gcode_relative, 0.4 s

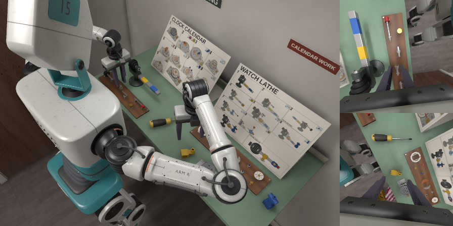R 333 -270 160, 0 0 -100, 78 -62 0, 78. L 374 228 69, 0 0 -100, -99 10 0, 28. Base. Camera -119 -585 1003, 44 42 -79, 70 -72 1

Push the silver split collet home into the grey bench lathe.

T1 G91 G1 X0.2 Y-0.5 Z0.1 A-0.1 B0.4 C0.0 S77.8
T2 G91 G1 X-0.7 Y-0.7 Z-10.0
